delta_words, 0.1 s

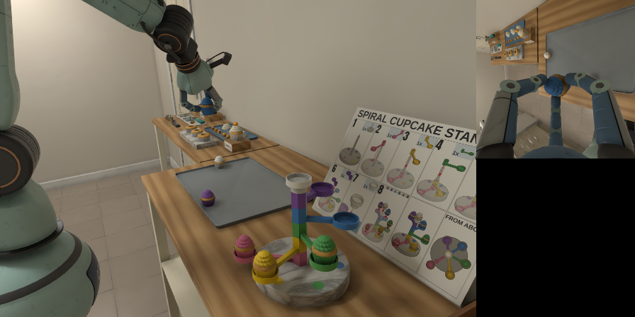R -97 160 922, 14 74 66, -16 68 -72, 36, tips 0 -24 147, 23 13 147, -23 14 146. Base. Camera 1344, -3 33 94, 100 8 0

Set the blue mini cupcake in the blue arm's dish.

R right 32 down 1 near 53 cw 3 close 15t500504498i495498498m503498499 B500500500
